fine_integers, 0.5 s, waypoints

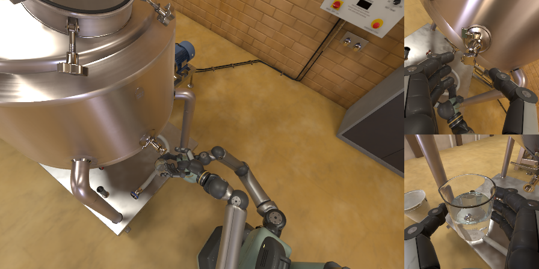R 728 -79 416, 68 68 -26, 71 -71 1, 66, tips 0 -45 145, 23 38 147, 0 39 147, -23 37 147. L 638 -58 702, 95 -6 -32, 15 -79 59, 60, tips 0 37 145, 23 -35 147, 0 -40 147, -23 -36 147. Camera 427 227 1527, 20 -47 -86, -80 -58 14
72784,-7882,41572,-20163,-8450,-15462,6649,0,-4536,14461,2303,3796,14667,0,3883,14662,-2303,3726,14664,63792,-5806,70218,21565,6732,15131,6003,0,3724,14519,2303,-3523,14677,0,-4048,14676,-2303,-3615,14656

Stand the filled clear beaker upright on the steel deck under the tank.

77178,-10272,30606,-22571,-5281,-17176,5154,0,-2773,14273,2303,2737,14560,0,2819,14557,-2303,2772,14556,62233,-5608,72056,21771,8048,13616,5596,0,3758,14521,2303,-3545,14699,0,-3669,14676,-2303,-3587,14655
